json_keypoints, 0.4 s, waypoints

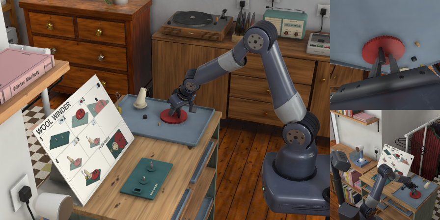R 539 -254 33, 37 -34 -87, 67 74 0, 24. Base. Camera 389 1437 1039, 10 -86 -51, -99 -11 -1
{"arm": {"points": [494.2, -213.3, 136.7, 523.9, -269.7, 32.8, 553.4, -237.4, 32.8]}, "base": [0.0, 0.0, 0.000]}

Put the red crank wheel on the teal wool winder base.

{"arm": {"points": [494.7, -212.3, 150.0, 532.6, -260.0, 46.1, 546.0, -245.2, 46.1]}, "base": [0.0, -0.1, 0.000]}
